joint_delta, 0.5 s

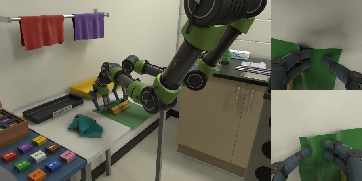R joints -11 20 81 -10 -62 -164, 650 -128 18, 0 0 -100, -100 5 0, 23, tips 0 -20 145, 12 19 147, -12 19 147. L joints -21 24 75 -16 -61 -156, 651 33 17, 0 0 -100, 100 1 0, 20, tips 0 19 145, 12 -19 146, -12 -18 146. Torso joints 660. Base. Camera -88 822 549, 52 -77 -37, -83 -56 2

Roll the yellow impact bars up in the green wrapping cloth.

R500501498500500500501t500500500i500501500m500500500 L503512476501511500510t500506501i500496501m500496501 B500500500
